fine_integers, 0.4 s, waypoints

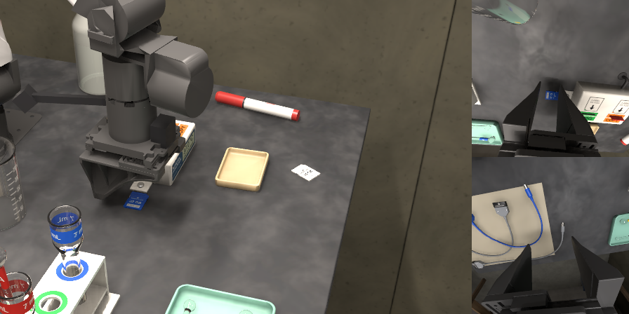R 399 -297 127, -1 5 -100, -4 100 5, 75. L 270 235 29, -1 0 -100, 8 100 0, 34. Camera 604 -421 579, -20 79 -57, 97 26 2
39882,-29708,12709,626,-31271,-780,7500,26952,23472,2936,-1263,-31332,25,3425

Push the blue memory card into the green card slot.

39887,-29696,12711,632,-31273,-781,7500,27854,22846,2890,10405,-29520,23,3425
